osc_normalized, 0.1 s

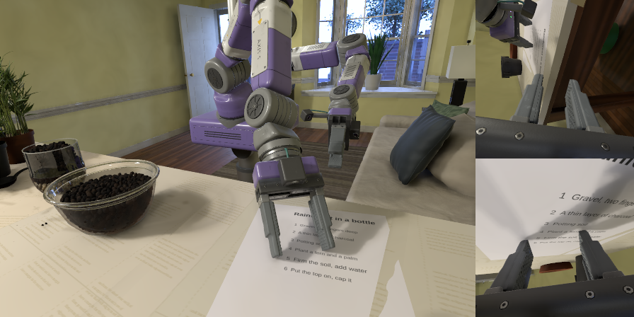R 421 -635 949, 44 -56 -70, 79 62 0, 62. L 404 -342 976, 11 -91 -40, -5 40 -92, 32. Camera 517 -946 1201, -49 80 -35, 86 50 -6

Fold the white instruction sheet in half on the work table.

[-0.009, 0.070, -0.003, 0.001, 0.006, -0.018, -0.32, 0.007, -0.055, -0.042, -0.058, -0.007, -0.001, 0.32]
